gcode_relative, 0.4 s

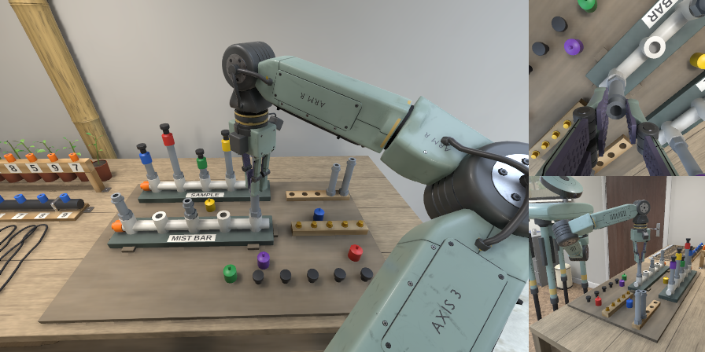R 646 25 182, 0 0 -100, 68 73 0, 18. Base. Head 0 35. Camera 244 0 488, 81 0 -58, 0 -100 0

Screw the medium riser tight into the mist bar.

G91 G1 X0.1 Y-0.3 Z0.2 A0.0 B0.0 C-19.8 S28.6
